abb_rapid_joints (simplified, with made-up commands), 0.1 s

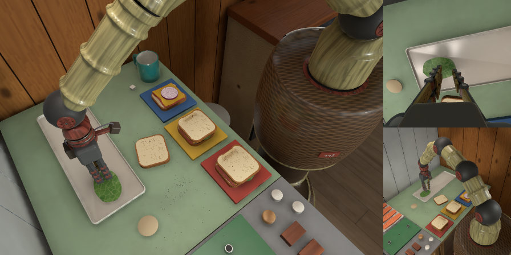R joints 73 52 16 68 0 44 -10, 242 -692 52, 0 0 -100, -89 -45 0, 28. Torso joints 298. Base. Camera 616 -441 759, -59 2 -80, 4 100 0
MoveAbsJ [73.1,51.5,15.5,68.1,0.2,44.4,-9.8], v10, fine, tool0;
g_MoveTo 28.5;
Set_torso [298.0];
Set_base [0.0,0.0,0.0];

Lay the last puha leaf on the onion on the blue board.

MoveAbsJ [73.1,53.2,16.0,67.3,0.2,43.0,-10.6], v150, fine, tool0;
Set_base [0.0,-0.2,0.0];
